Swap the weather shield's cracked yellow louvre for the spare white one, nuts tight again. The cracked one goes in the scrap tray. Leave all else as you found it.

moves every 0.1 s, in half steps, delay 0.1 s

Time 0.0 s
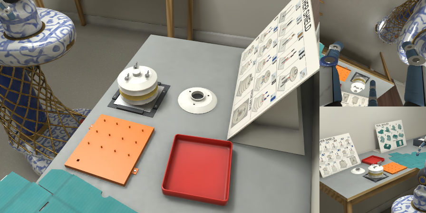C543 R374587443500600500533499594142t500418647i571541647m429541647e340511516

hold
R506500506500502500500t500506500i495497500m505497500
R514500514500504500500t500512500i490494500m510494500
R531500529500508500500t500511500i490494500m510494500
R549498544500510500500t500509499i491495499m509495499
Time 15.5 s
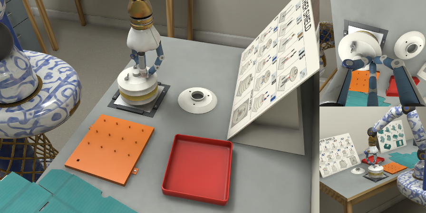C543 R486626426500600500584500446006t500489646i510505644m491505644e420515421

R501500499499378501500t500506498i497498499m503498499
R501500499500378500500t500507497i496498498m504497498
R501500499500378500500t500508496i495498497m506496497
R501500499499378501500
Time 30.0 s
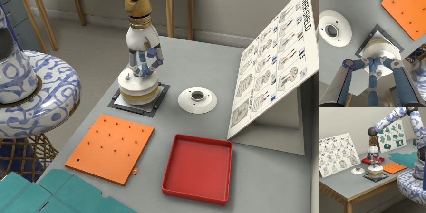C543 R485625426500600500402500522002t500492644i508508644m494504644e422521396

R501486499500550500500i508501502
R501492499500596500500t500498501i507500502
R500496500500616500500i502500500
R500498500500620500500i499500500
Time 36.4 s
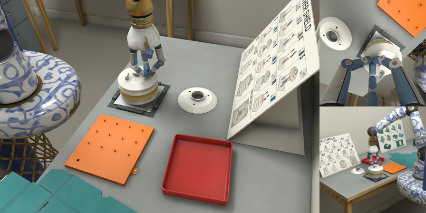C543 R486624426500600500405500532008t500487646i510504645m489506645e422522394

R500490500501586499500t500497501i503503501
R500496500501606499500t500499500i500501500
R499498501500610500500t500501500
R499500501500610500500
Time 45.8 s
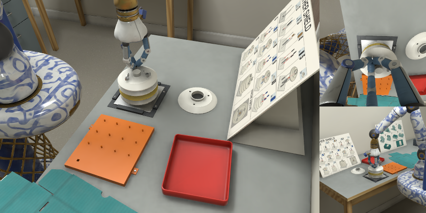C543 R476626438500600499572499431002t500490645i506504644m490500645e414513420

R500502500499380501500e506504477
R500502500499378501500
R500502500499378501500
R500502500500378503500
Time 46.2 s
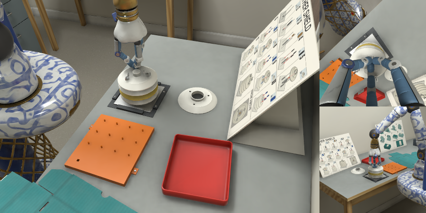C543 R476626438500600500599500513002t500490645i506504644m490500645e415514416

R500502500500378503500
R500502500500378500500
R500502500500378500500
R501502499499380501500e513510465
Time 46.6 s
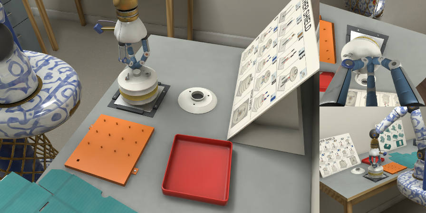C543 R476626438500600500551500586002t500490645i506504644m490499645e416514412

R503502500499380501500
R501502499500378500500
R500502500500378500500
R501502501500378500500
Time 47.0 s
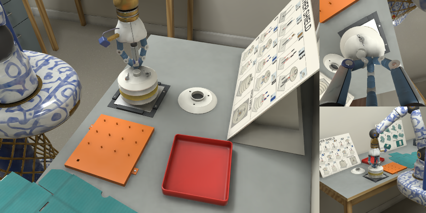C543 R476626437500600500465500594002t500490645i506504645m490499645e418517404

R503502500499378499500e519526448
R503502500499380499500
R503502500500388500500m509499496
R501502501500428500500t500501499i497498497m505501497
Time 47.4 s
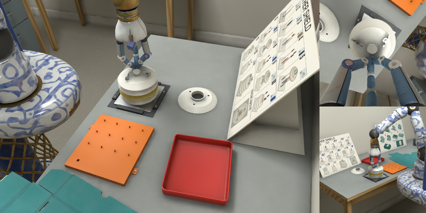C543 R476626437500600500405500530002t500490645i506504645m490499645e421522394

R500500500t500495501i504502500m498505500
R500494500500496500500t500492502i509505502m493508502
R500486500500508500500t500492502i510505503m493508503
R499486499500550500500m494508502
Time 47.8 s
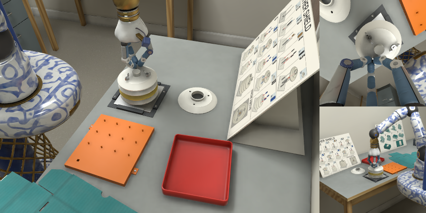C543 R477625437500600500400500499009t500486645i509506645m488502645e422524390

R497490500500594500500m497508501
R499494501500616500500i501500500m500503500
R500498500500620500500m501500500
R501498501501620499500m501498500
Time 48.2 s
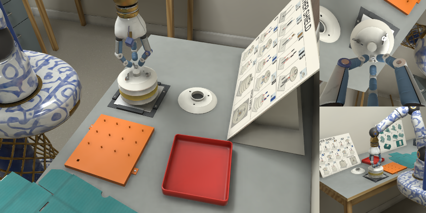C543 R476623437500600500416500554023t500481647i516509647m483511647e419519398

R501498501501620499500
R500500500500620500500
R500500500500620500500
R500498500500620500500
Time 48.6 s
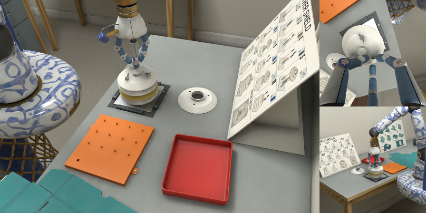C543 R477623438500600500489500599022t500481647i516509647m484509647e416515407

R500498500501620499500
R500500500501620499500
R499500499500620500500
R499500501500620500500
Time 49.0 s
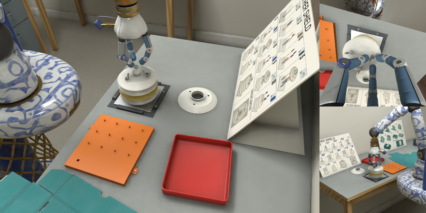C543 R477623438500600500570500571021t500481647i516509647m484509647e414513414

R499500501501620499500
R500500500501620499500
R500498500500620500500
R500498500500620500500
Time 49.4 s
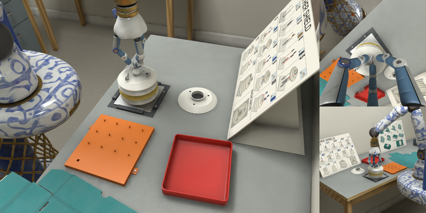C543 R476623438500600500599500490021t500481647i516509647m484509647e413513418

R500500500501622499500
R500500500501622499500
R499500501501620499500
R499500501500620500500
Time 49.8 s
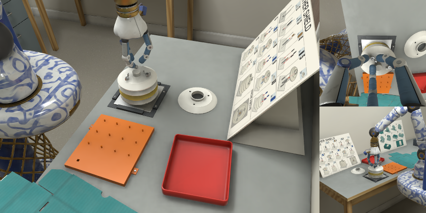C543 R476623438500600500554500416021t500481647i516509647m484509647e413512421

R500500500500620500500e499500504
R500500500500620500500
R499498499500614500500
R500498500499576499500
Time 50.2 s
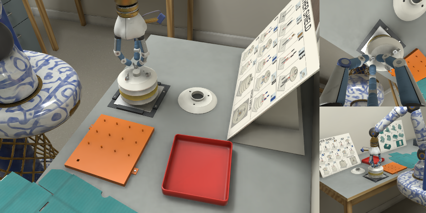C543 R476623438500600500469500405021t500481647i516509647m484509647e412512422

R500500500499536499500
R500500500500512500500
hold
hold
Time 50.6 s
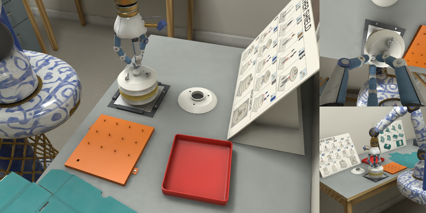C543 R476623438500600500436500423021t500481647i516509647m484509647e412512423

R499510499500516500500
R497518494501530499500t500503500i497499500m503498500
R499516496501522499500t500505500i495498500m505497500
R499510499t500505500i501501501
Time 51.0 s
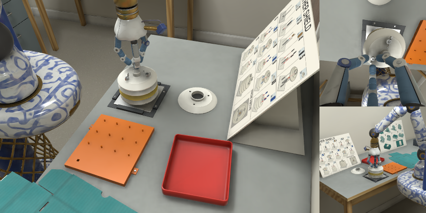C543 R476625437500600500428500430019t500482647i514508646m484509647e413513423

Rt500505500m505497500
R500504500500488500500t500505500m501499500
R500504500499448501500t500505500
R501502499499404501500t500501500i503501502m502499499
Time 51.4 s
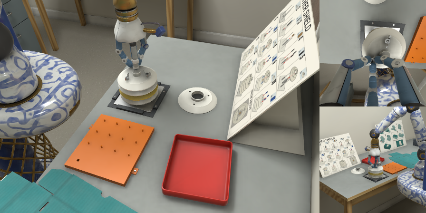C543 R476626437500600500428500431009t500489647i511507645m489507647e413513423

R504502499500382500500t500503498i500497500m506497497
R503502500501376501500t500505497i497495498m509495496
R503502500499376501500
R503502500499376501500i497495498e506502480
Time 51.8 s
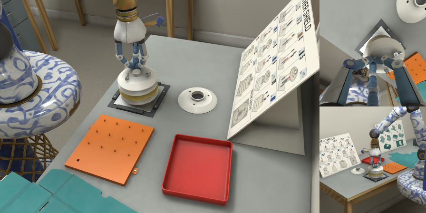C543 R476626437500600500497500400005t500491646i510509645m493505645e414513421

R501502501500376500500t500503499i496495498m504497498
R501502501501378501500i495494497m505496497
R500502503499378501500t500505498m506496496
R500502503499376501500t500505497i494493496m507495495
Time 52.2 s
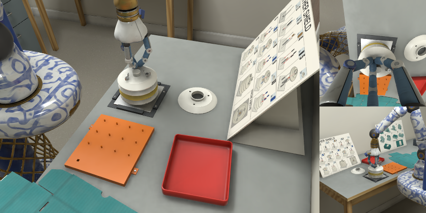C543 R477626437500600500577500436001t500493645i508508645m495504645e414513418

R500504503499376501500
R499502501500376500500
R499502501500376500500e506506472
R499502501499378501500
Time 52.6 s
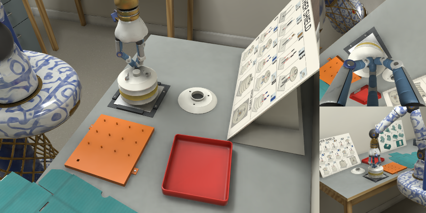C543 R477626438500600500598500520000t500493645i507508644m495503645e415514415

R499502501499378501500
R499502501499376501500
R499502499499376501500
R499504499500378500500e512514458
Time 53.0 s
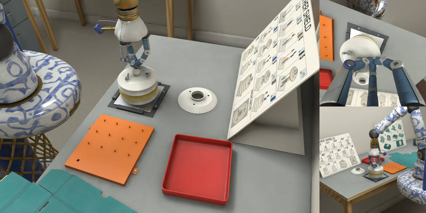C543 R476626438500600500545500589000t500493645i507508644m495503645e417515409

R499504499501378501500
R499502499500376503500
R499504499499376501500
R500504497500376500500
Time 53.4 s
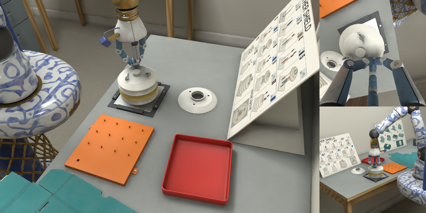C543 R476625438500600500458500591000t500493645i507508644m495503645e419519400

R500504497500378500500
R501502499500386500500m507496496
R501502499500426500500t500501499i499496498m503498498
R503500500t500494501i504499501m495503501
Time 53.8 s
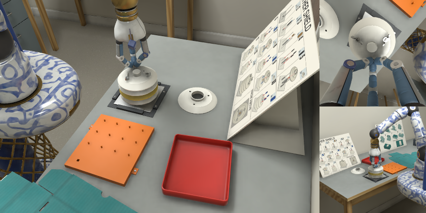C543 R476625438500600500404500526000t500493645i507508644m495503645e422524390

R501494499500494500500t500489502i508501502m490506502
R501486499500506500500t500489502i509501502m490506502
R501486499500548500500t500493501i509501502
R500490500500594500500i507500501
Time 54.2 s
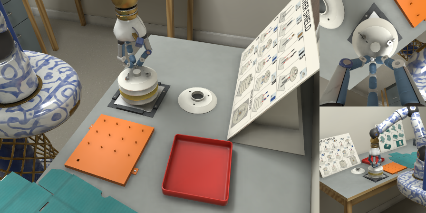C543 R476624438500600500401500516016t500483646i513509646m487508646e422525388

R501494501500616500500i501500500
R500498500500620500500t500501500e483474548
R500500500501620499500t500501500i498500500
R500500500501620499500
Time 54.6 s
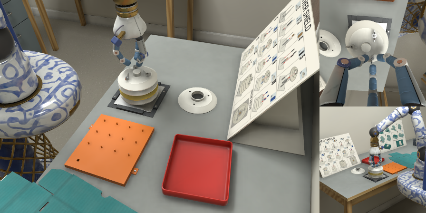C543 R476623438500600500441500581022t500481646i518509647m484509646e418519398

R500498500500620500500
R500498500500620500500
R501500499501620499500
R501500499501620499500
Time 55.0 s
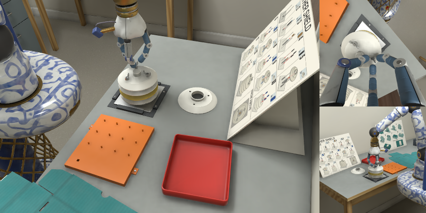C543 R476623438500600500526500597021t500482646i516509647m484509646e415515408

R500498500500620500500
R500498500500620500500
R500500500501620499500
R500500500501620499500
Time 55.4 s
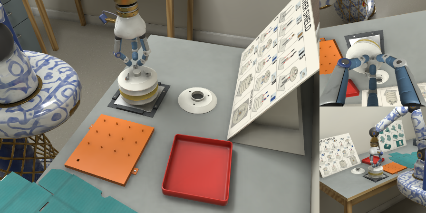C543 R476623438500600500592500540021t500482646i516509647m484509646e414513414

R500500500501620499500
R501500499500620500500
R500500500500620500500
R500498500501620499500e499498507
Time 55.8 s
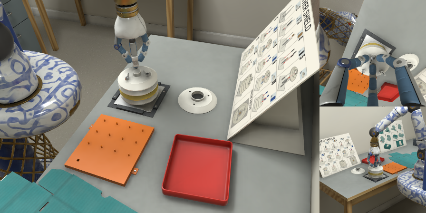C543 R476623437500600500589500454021t500482646i516509647m484509646e413513418

R500498500501620499500
R501500499501620499500
R500500500500622500500
R500500500500620500500
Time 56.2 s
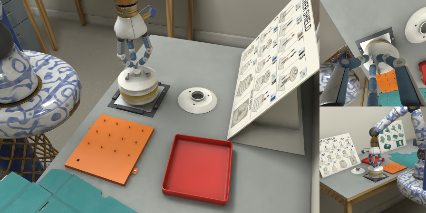C543 R477623437500600500520500402021t500482646i516509647m484509646e413512420

R500500500500620500500
R500500500501614499500
R500498500499576499500
R500498500499536499500
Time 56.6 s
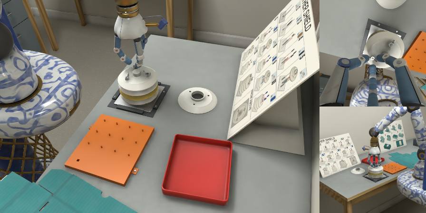C543 R477623438500600500438500422021t500482646i516509647m484509646e412512422

R501500499500512500500
hold
R500500500
hold
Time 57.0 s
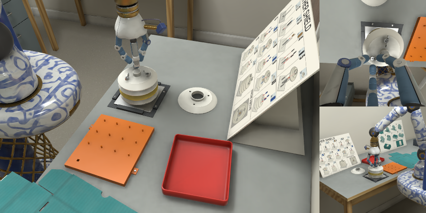C543 R477623437500600500425500433021t500482646i516509647m484509646e412512423

R500500500500502500500
R501508499500510500500
R501516499500516500500t500502500i497498500m502499500
R500516500t500504500i495497500m504498500
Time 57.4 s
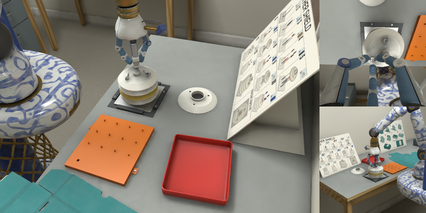C543 R477624437500600500422500437021t500482646i516509647m484509646e413512423

R500510500t500504500m504497500
R500504500500498500500t500504500i497499501m504497500
R499502499500490500500t500499500i497499501m504497500
R499502499500448500500i496498500m502499500
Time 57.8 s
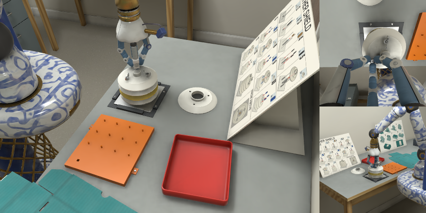C543 R477626437500600500422500438010t500486647i510505646m488507647e414513423

R500500500500404500500i498499500m500501500
R500500503500384500500t500505498i497499498m505498497
R500500503500378500500t500509497i494497496m509495495e504504482
R499500501499378501500t500511495i491495494m512493493
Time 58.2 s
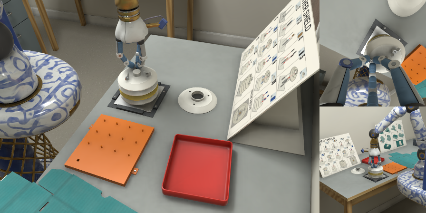C543 R477626438500600500479500402008t500485646i507504646m489506646e414513421

R499500499499378501500t500507497i493496496m508495496
R497502500500378500500t500504498i496499498m506497497
R497502500501378501500t500505498i495499497m507496496
R499502499499380501500i494498497m508496496
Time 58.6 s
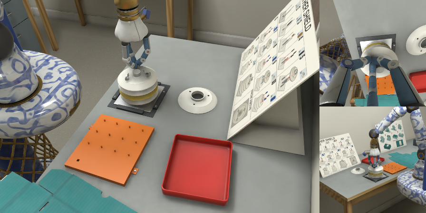C543 R477626438500600500563500423003t500488645i505502644m491505645e415513418

R499502499499378501500t500507497i493498496m509495495e504504476
R499502499500378500500
R499502496501380501500
R500502497500380503500
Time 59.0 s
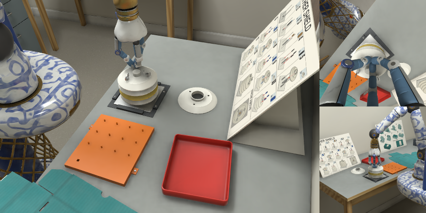C543 R476626438501600500600499502002t500488646i505501644m491505645e415514414

R501502496499378501500
R501502496500378500500e510510465
R501502496499380501500
R503502494499378501500
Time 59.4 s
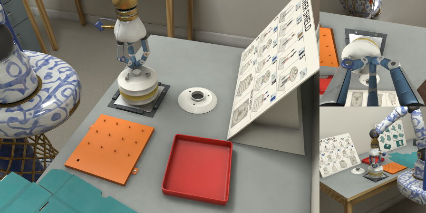C543 R476625438500600500561500579002t500489645i506501644m492505645e416515408

R503502497499378501500
R503502497500378500500e517522449
R506502497500378500500
R504502499500380500500
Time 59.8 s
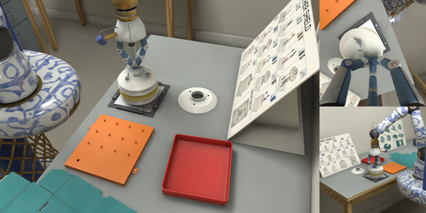C543 R476625437500600500476500597002t500489645i506502644m492506645e419518399

R506502500499380501500
R506502500497378500500
R504502501499386499500
R503502500500428500500t500502499i497499498m505496497e516530465
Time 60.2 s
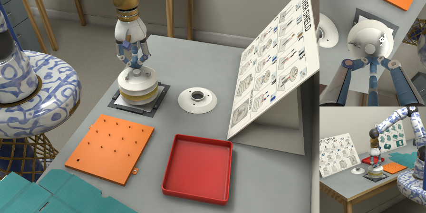C543 R476625437500600500409500542002t500489645i506502644m492506645e423525388

R503500500500474500500t500497500i504504500m498500499
R501494501t500493501i510507502m493503501
R500486503500508500500t500492501i511507502m492503501
R499486501500550500500t500494501i507505502
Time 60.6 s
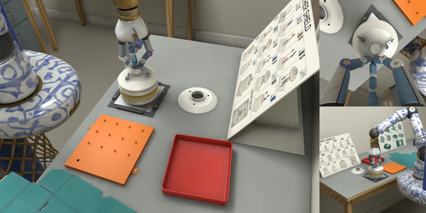C543 R477624437500600500403500522013t500484646i512507645m488507645e425529384

R500490500500596500500t500498501i503502501m497501501
R500496500500618500500
R500498500500620500500t500501500
R500498500500620500500
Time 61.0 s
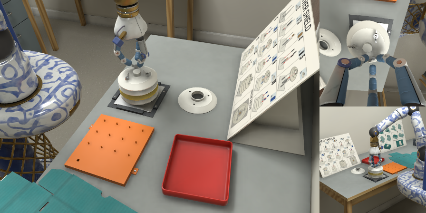C543 R477623437500600500439500579022t500481647i516510647m484509647e421522392

R500498500501620499500
R500498500501620499500
R500500500500620500500e488486537
R500500500500620500500
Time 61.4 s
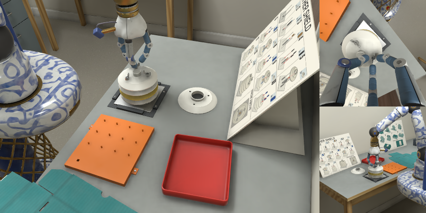C543 R477623437500600500523500597022t500481647i516510647m484509647e417516403

R500500500501620499500
R499498501501620499500
R499498501500620500500
R500500500500620500500
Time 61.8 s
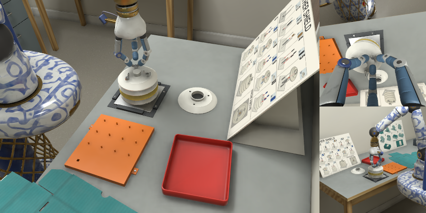C543 R476623437500600500590500543022t500481647i516510647m484509647e414514411

R500500500501620499500
R500500500501620499500
R500500500500620500500
R500500500500620500500
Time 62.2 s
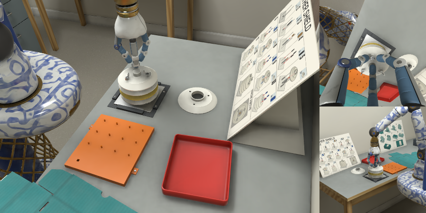C543 R477623438500600500590500456022t500481647i516510647m484509647e413513416

R499498501501620499500
R499498501501620499500
R500500500500620500500e499498507
R500500500500620500500
